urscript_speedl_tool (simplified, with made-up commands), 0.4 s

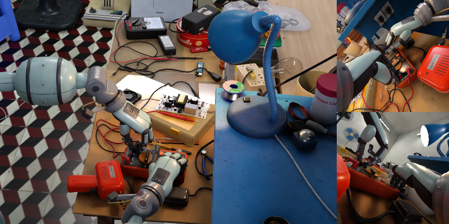R 66 994 997, 31 69 65, 34 -72 61, 0, tips 64 91 86, 23 60 117, 5 64 123, -12 59 118. L -31 973 1067, 1 99 12, -97 -1 23, 5, tips 18 -38 125, 21 -60 127, 5 -56 126, -10 -40 66. Camera 1029, 4 62 78, 100 -6 0

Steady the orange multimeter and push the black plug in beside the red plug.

right: speedl(in_tool([0.000, 0.000, 0.000, 0.00, 0.00, 0.00]), a=5)
right: rq_move(255)
right: set_thumb([0.000, 0.000, 0.000])
right: set_index([0.000, 0.000, 0.000])
right: set_middle([0.000, 0.000, 0.000])
right: set_ring([0.000, 0.000, 0.000])
left: speedl(in_tool([0.000, 0.000, 0.000, 0.00, 0.00, 0.00]), a=5)
left: rq_move(247)
left: set_thumb([-0.004, 0.014, 0.004])
left: set_index([0.000, 0.003, -0.002])
left: set_middle([-0.003, -0.002, -0.001])
left: set_ring([0.000, 0.000, 0.000])
